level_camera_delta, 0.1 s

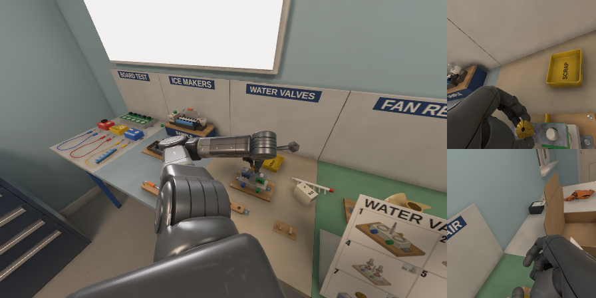R 552 246 146, 27 57 77, 94 0 -33, 19, tips 17 23 106, 17 71 108, 6 43 74, -10 40 66, -21 39 59. L 116 458 449, 0 100 0, 5 0 -100, 19, tips 15 -29 125, 24 -63 126, 6 -64 125, -10 -43 56, -22 -42 51. Base. Head 72 38. Camera 579, -2 62 78, 100 4 0

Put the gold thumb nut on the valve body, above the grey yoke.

R500500500500500500501t500500500m500500500r500500500l501500499 L501506500499500500485t502479493i498511497m500509496r500501500l500500500 B500500500 E500500
